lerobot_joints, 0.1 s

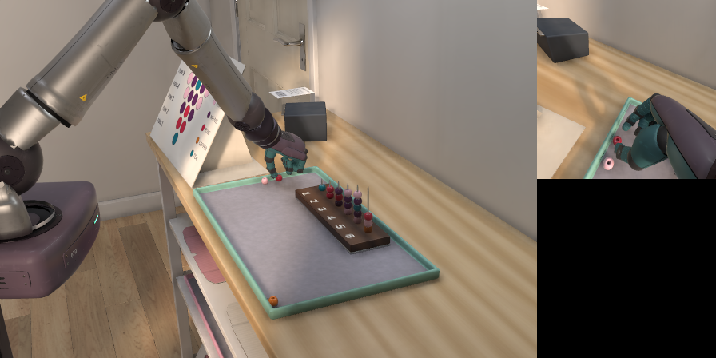R joints -29 50 22 94 55 -6 -39, 464 469 31, -17 34 -92, 89 45 0, 11, tips 15 28 124, 15 66 126, 6 43 74, -10 40 66, -21 39 59. Torso joints 690. Camera 521 -921 598, -6 92 -39, 100 4 -5
{"j1.pos": -28.6, "j2.pos": 49.9, "j3.pos": 21.5, "j4.pos": 93.7, "j5.pos": 54.8, "j6.pos": -6.1, "j7.pos": -38.8, "grip.pos": 12, "thumb_x.pos": 14.9, "thumb_y.pos": 28.3, "thumb_z.pos": 123.9, "index_x.pos": 15.3, "index_y.pos": 65.8, "index_z.pos": 125.7, "middle_x.pos": 6.3, "middle_y.pos": 43.4, "middle_z.pos": 73.9, "ring_x.pos": -9.5, "ring_y.pos": 40.2, "ring_z.pos": 66.0, "little_x.pos": -21.4, "little_y.pos": 39.4, "little_z.pos": 59.4, "t1.pos": 690.3}

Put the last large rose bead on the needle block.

{"j1.pos": -27.5, "j2.pos": 51.7, "j3.pos": 23.8, "j4.pos": 93.4, "j5.pos": 54.0, "j6.pos": -8.1, "j7.pos": -39.4, "grip.pos": 12, "thumb_x.pos": 14.9, "thumb_y.pos": 28.4, "thumb_z.pos": 123.9, "index_x.pos": 15.2, "index_y.pos": 65.5, "index_z.pos": 125.7, "middle_x.pos": 6.2, "middle_y.pos": 43.6, "middle_z.pos": 74.0, "ring_x.pos": -9.5, "ring_y.pos": 40.3, "ring_z.pos": 66.2, "little_x.pos": -21.4, "little_y.pos": 38.6, "little_z.pos": 58.7, "t1.pos": 689.5}
